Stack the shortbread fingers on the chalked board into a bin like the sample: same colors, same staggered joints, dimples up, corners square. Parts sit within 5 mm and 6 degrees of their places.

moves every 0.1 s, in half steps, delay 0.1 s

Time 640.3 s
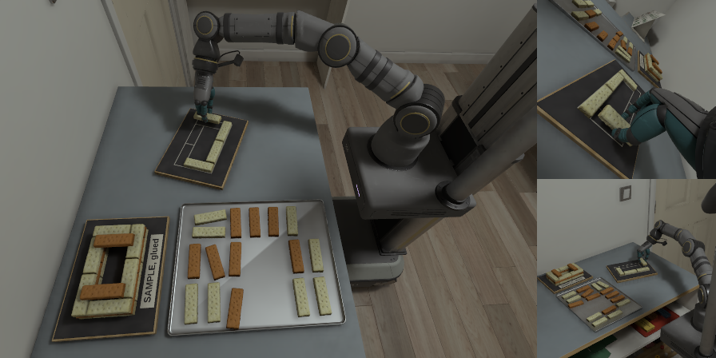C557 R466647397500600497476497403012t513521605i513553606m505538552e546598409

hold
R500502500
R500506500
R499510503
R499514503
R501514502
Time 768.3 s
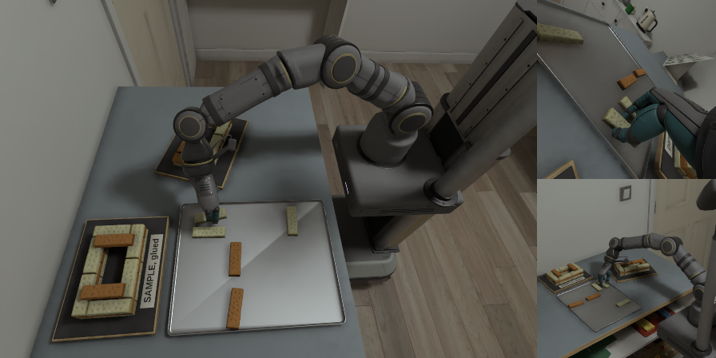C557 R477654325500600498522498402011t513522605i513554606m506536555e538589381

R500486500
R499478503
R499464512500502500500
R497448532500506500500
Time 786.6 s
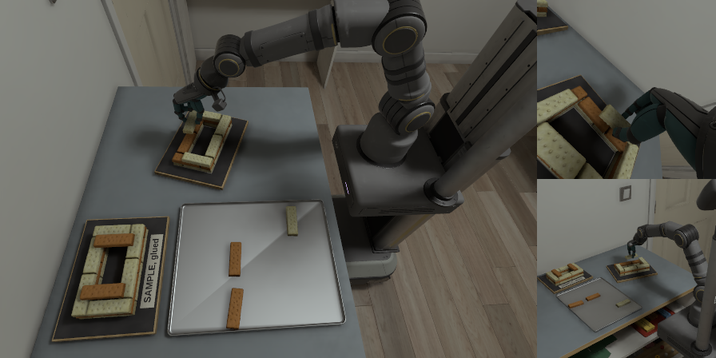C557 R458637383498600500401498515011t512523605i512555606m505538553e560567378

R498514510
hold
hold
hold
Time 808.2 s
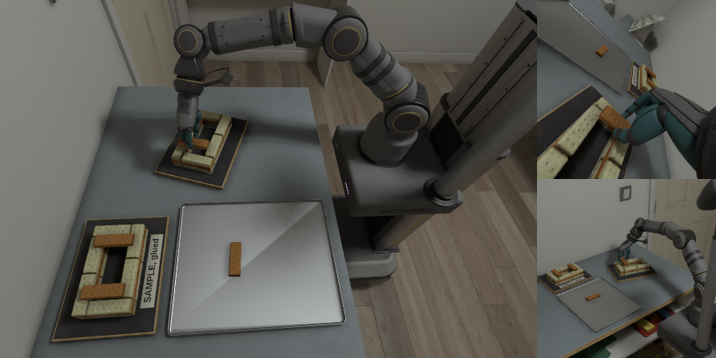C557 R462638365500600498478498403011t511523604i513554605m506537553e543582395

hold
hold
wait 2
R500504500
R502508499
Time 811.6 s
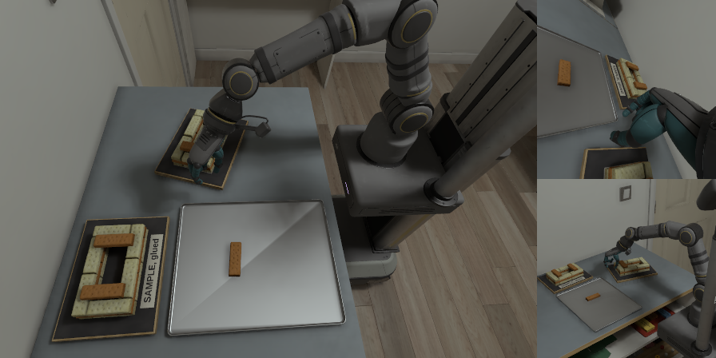C557 R475633336499600499426498432019t513517604i513562606m506536562e563565382

R538516414500550500500
R538518414500550500500
R536522415498550501500
R536526415498550501500
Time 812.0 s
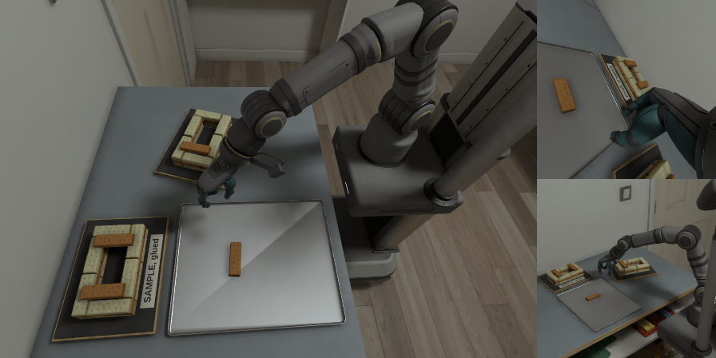C557 R482636322499600500411499455019t513517604i513562606m506536562e569564374

R535530413499550503500
R536534415501550502500
R534540421501546502500
R529546429499542503500
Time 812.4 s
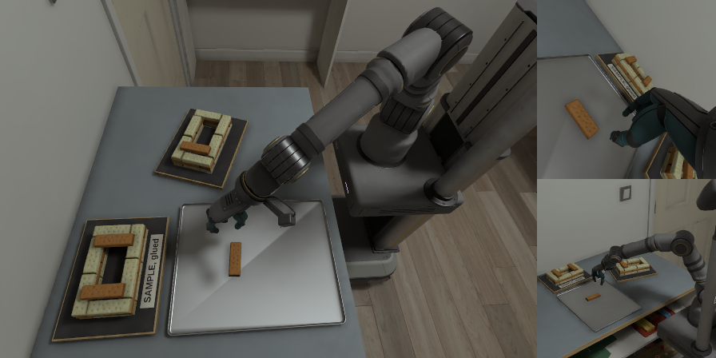C557 R487641309499600500402499480019t513517604i513562606m506536562e572566363

R522548448499532503500
R516546464498522501500
R510534482500512500500
hold
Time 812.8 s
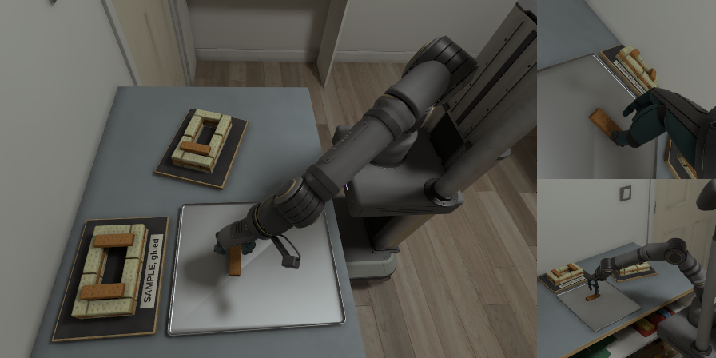C557 R491648300498600500400498497019t513517604i513562606m506536562e573572352

hold
hold
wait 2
R500504500
R500508500
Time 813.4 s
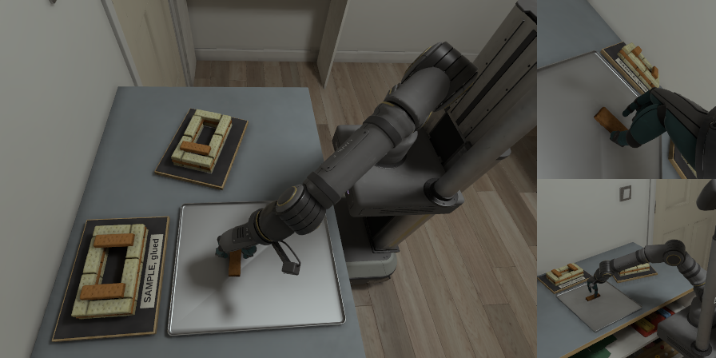C557 R491650300498600500400498499019t513517604i513562606m506536562e573573350

R500512500
R498514501
R498514501
R498514501
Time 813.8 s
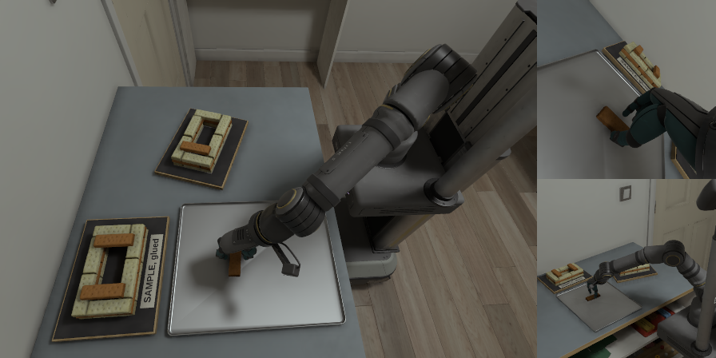C557 R491652299498600500400498498019t513517604i513562606m506536562e573574349

R499512503
hold
R501504502
hold
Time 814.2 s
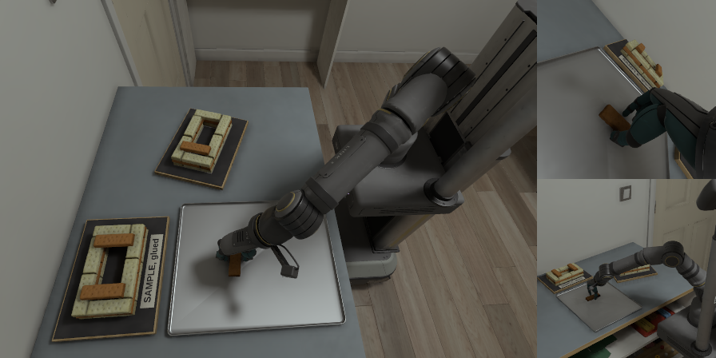C557 R491654299498600500400498499019t513517604i513562606m506536562e573574349

hold
hold
Rt500505500i500494500
hold
Rt500505500i500494500
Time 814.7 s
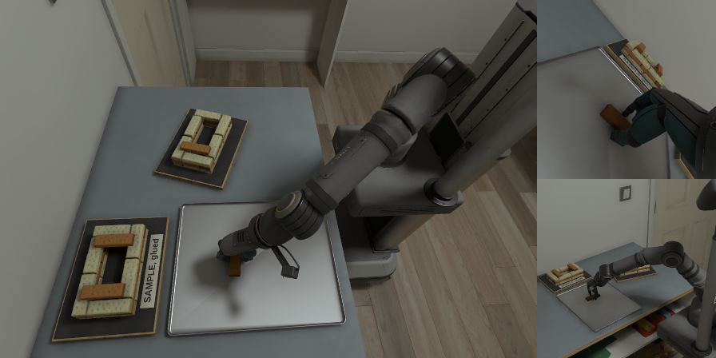C557 R491654299498600500400498498016t513519605i513559606m506536562e573575348

Rt500505500i500494500
Rt500500499i500497500
Rt500504499i500495498
R499500503t500508498i501491497m500500498
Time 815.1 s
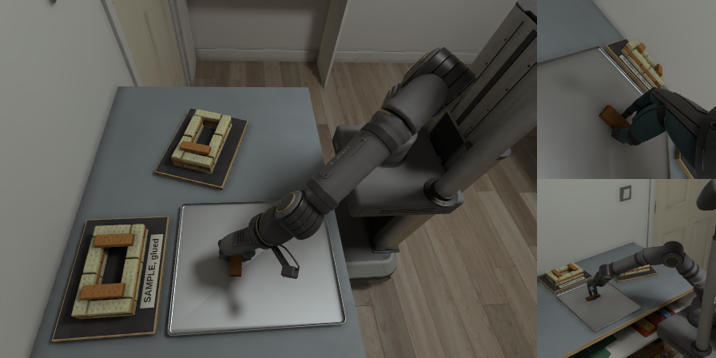C557 R491654299498600500400498498012t513521604i513555606m506536562e573575348

Rt501510498i502491497m500500497
Rt501511498i501491498
Rm500500497
Rm500500497
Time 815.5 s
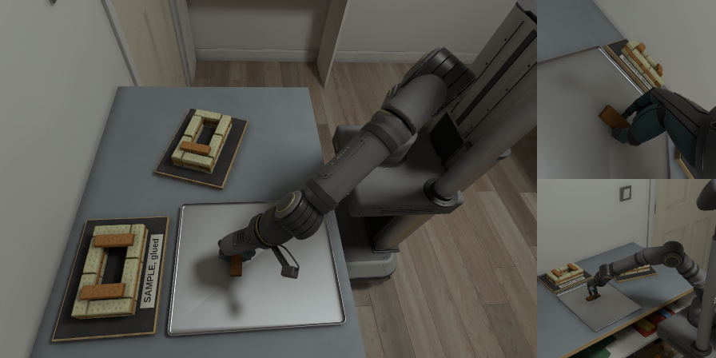C557 R491654299498600500400498498010t513522604i513554605m506536559e573575348

Rt501509498
Ri502490497m500500497
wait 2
Rm500501498
R498496501
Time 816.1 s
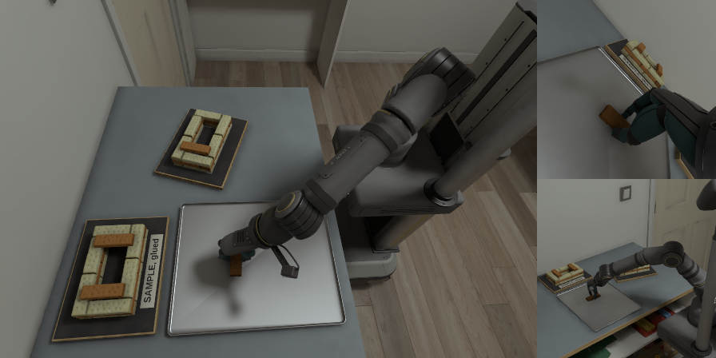C557 R491654299498600500400498498010t513522604i513554605m506536555e573575348

R498494501
R499486503
R500478504
R497466512498492501500
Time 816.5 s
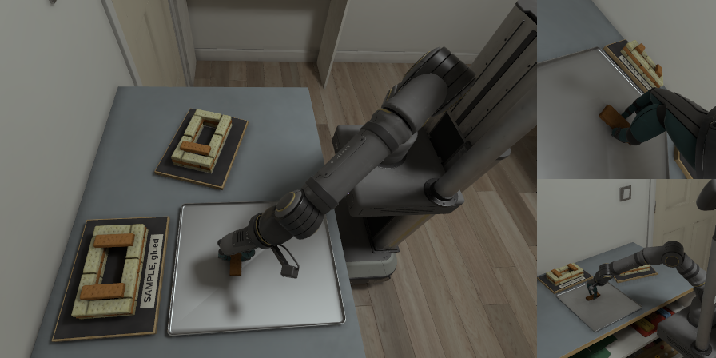C557 R491653299498600500400498498011t513522605i513554605m506537554e573574349

R494454525498482501500
R489448543500470500500
R485448558500462500500
R483454567500456500500
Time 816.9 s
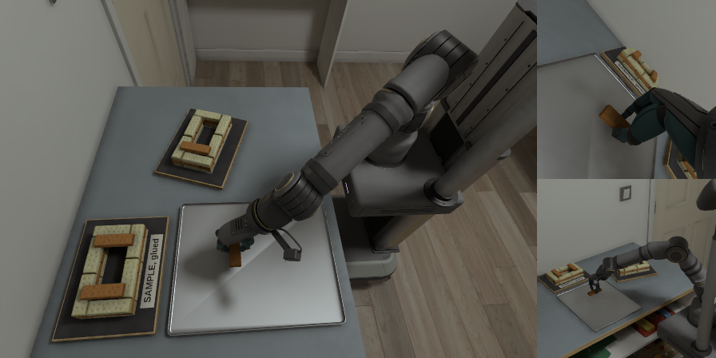C557 R490646303498600500401498488011t513522605i513554605m506537554e573571354

R481460573500452500500
R481464577500450500500
R480468582500450500500
R479470584500450500500
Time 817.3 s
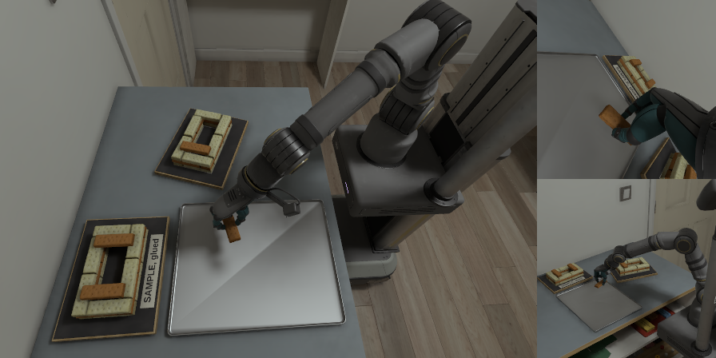C557 R487640315499600499407498463011t513522605i513554605m506537554e572565367

R478472587500450500500
R476474592500450500500
R474474596500448500500
R472474601498448501500
